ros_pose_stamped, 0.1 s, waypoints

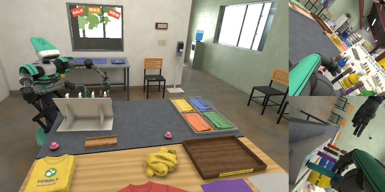R 649 -82 129, 86 -43 -28, 45 89 -1, 11, tips 15 35 124, 23 61 125, 7 60 125, -10 42 56, -22 42 51. L 704 118 157, -4 -99 -10, -100 4 1, 35, tips 14 -22 124, 23 -72 125, 7 -73 125, -10 -40 67, -21 -39 60. Base. Camera 1743 -1217 806, -35 84 -41, 91 40 4
right_pose: {position: {x: 0.6491, y: -0.0817, z: 0.1290}, orientation: {x: 0.179, y: 0.779, z: -0.143, w: 0.583}}
right_gripper: {position: 0.0108}
right_thumb: {thumb_x: 0.0148, thumb_y: 0.0346, thumb_z: 0.1236}
right_index: {index_x: 0.0234, index_y: 0.0608, index_z: 0.1248}
right_middle: {middle_x: 0.0066, middle_y: 0.0600, middle_z: 0.1247}
right_ring: {ring_x: -0.0100, ring_y: 0.0424, ring_z: 0.0561}
right_little: {little_x: -0.0219, little_y: 0.0418, little_z: 0.0509}
left_pose: {position: {x: 0.7040, y: 0.1181, z: 0.1572}, orientation: {x: 0.515, y: -0.533, z: 0.464, w: 0.485}}
left_gripper: {position: 0.0354}
left_thumb: {thumb_x: 0.0145, thumb_y: -0.0218, thumb_z: 0.1240}
left_index: {index_x: 0.0234, index_y: -0.0718, index_z: 0.1253}
left_middle: {middle_x: 0.0065, middle_y: -0.0726, middle_z: 0.1251}
left_ring: {ring_x: -0.0098, ring_y: -0.0398, ring_z: 0.0666}
left_little: {little_x: -0.0213, little_y: -0.0388, little_z: 0.0598}
base: {forward: 0.0000, left: 0.0000, turn_left: 0.000}

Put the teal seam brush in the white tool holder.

right_pose: {position: {x: 0.6493, y: -0.0817, z: 0.1228}, orientation: {x: 0.180, y: 0.778, z: -0.142, w: 0.585}}
right_gripper: {position: 0.0000}
right_thumb: {thumb_x: 0.0158, thumb_y: 0.0455, thumb_z: 0.1204}
right_index: {index_x: 0.0225, index_y: 0.0551, index_z: 0.1230}
right_middle: {middle_x: 0.0058, middle_y: 0.0555, middle_z: 0.1227}
right_ring: {ring_x: -0.0096, ring_y: 0.0411, ring_z: 0.0572}
right_little: {little_x: -0.0207, little_y: 0.0400, little_z: 0.0523}
left_pose: {position: {x: 0.7038, y: 0.1180, z: 0.1566}, orientation: {x: 0.516, y: -0.534, z: 0.463, w: 0.485}}
left_thumb: {thumb_x: 0.0147, thumb_y: -0.0223, thumb_z: 0.1240}
left_index: {index_x: 0.0233, index_y: -0.0700, index_z: 0.1253}
left_middle: {middle_x: 0.0064, middle_y: -0.0709, middle_z: 0.1250}
left_ring: {ring_x: -0.0098, ring_y: -0.0398, ring_z: 0.0665}
left_little: {little_x: -0.0211, little_y: -0.0388, little_z: 0.0598}
base: {forward: 0.0002, left: -0.0001, turn_left: -0.001}
